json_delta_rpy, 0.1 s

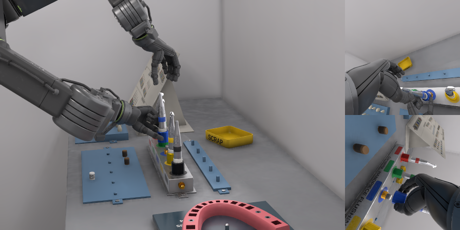R 525 15 86, 77 -33 -54, 40 92 1, 25, tips 12 20 104, 20 58 106, 6 58 105, -9 36 47, -18 35 42. L 539 8 242, 0 0 -100, -84 -54 0, 51, tips 13 -8 105, 18 -71 106, 3 -71 105, -11 -71 102, -23 -73 92. Base. Camera 329 -1433 514, 15 96 -25, 99 -16 -3

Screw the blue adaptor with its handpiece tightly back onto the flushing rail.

{"right": {"position": {"x": 0.1, "y": -0.2, "z": -0.4}, "grip": 0.13}, "left": {"position": {"x": 0.2, "y": -0.1, "z": -1.6}, "rotation": {"roll": -0.1, "pitch": 0.1, "yaw": 3.1}}}
